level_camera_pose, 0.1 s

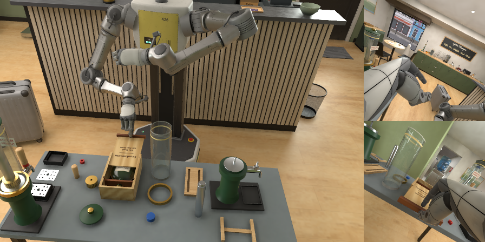R -216 956 1097, 6 90 -43, -6 -43 -90, 5, tips 16 35 133, 18 64 135, 7 49 68, -11 47 60. L -243 560 1159, -48 42 77, 87 13 47, 14, tips 15 -29 134, 16 -72 136, 7 -47 80, -11 -43 71. Base. Camera 1046, 2 62 79, 100 -4 0
R446739524506590457494457410005t500500500i500500500m500500500r500500500 L439640540452542577587513547014t500500500i500500500m500500500r500500500 B500500500

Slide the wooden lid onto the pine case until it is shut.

R446739517506590457494457410015t499492501i499509500m500499505r500497506 L439640540452543577587513547014
